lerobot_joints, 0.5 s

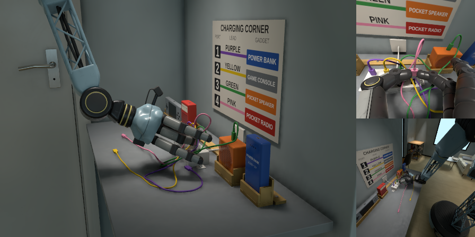R joints -68 73 -26 109 -147 50 -72, 700 450 77, 89 23 -40, 28 -96 7, 9, tips 0 -20 158, 30 94 176, 0 12 161, -30 95 177. Torso joints 633. Camera 773 -483 393, -12 96 -27, 99 11 -2
{"j1.pos": -67.5, "j2.pos": 72.6, "j3.pos": -26.0, "j4.pos": 108.7, "j5.pos": -147.1, "j6.pos": 50.4, "j7.pos": -72.0, "grip.pos": 6, "thumb_x.pos": 0.0, "thumb_y.pos": -20.2, "thumb_z.pos": 158.1, "index_x.pos": 30.3, "index_y.pos": 94.3, "index_z.pos": 176.2, "middle_x.pos": 0.0, "middle_y.pos": 12.2, "middle_z.pos": 161.1, "ring_x.pos": -30.3, "ring_y.pos": 94.6, "ring_z.pos": 176.6, "t1.pos": 633.2}

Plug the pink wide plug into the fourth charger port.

{"j1.pos": -66.6, "j2.pos": 73.6, "j3.pos": -26.3, "j4.pos": 105.8, "j5.pos": -147.1, "j6.pos": 48.8, "j7.pos": -72.8, "grip.pos": 0, "thumb_x.pos": 0.0, "thumb_y.pos": -13.6, "thumb_z.pos": 155.7, "index_x.pos": 30.3, "index_y.pos": 94.5, "index_z.pos": 176.0, "middle_x.pos": 0.0, "middle_y.pos": 1.8, "middle_z.pos": 155.7, "ring_x.pos": -30.3, "ring_y.pos": 94.3, "ring_z.pos": 176.5, "t1.pos": 633.2}
